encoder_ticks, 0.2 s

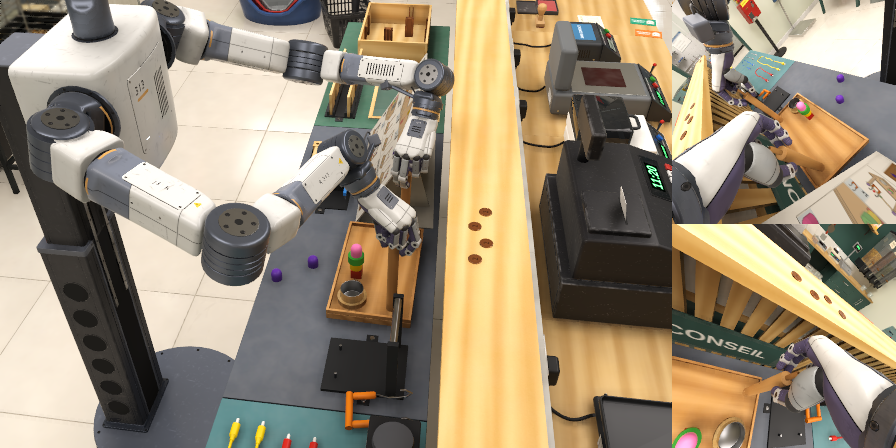R joints 76 23 -89 95 40 -87 92, 603 -64 999, 0 0 -100, 95 -31 0, 25, tips 15 26 124, 24 66 125, 7 67 125, -9 40 66, -21 39 59. L joints 63 27 -51 60 93 -93 -81, 609 166 1000, 0 1 -100, 29 96 1, 26, tips 15 -26 125, 24 -68 126, 6 -68 125, -10 -40 66, -22 -40 59. Torso joints 793. Camera 659 -1074 1887, -13 76 -64, 99 15 -2
2916,2315,1033,3129,2502,1054,3098,25,15,26,124,24,66,125,7,67,125,-9,40,66,-21,39,59,2762,2354,1465,2728,3102,988,1126,26,15,-26,125,24,-68,126,6,-68,125,-10,-40,66,-22,-40,59,793

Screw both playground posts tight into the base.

2933,2402,1011,3168,2554,1285,2817,26,15,26,124,24,67,125,6,67,125,-10,40,65,-22,40,58,2687,2437,1499,2910,3027,1163,1462,26,15,-26,125,24,-67,126,6,-68,125,-10,-40,65,-21,-40,59,794
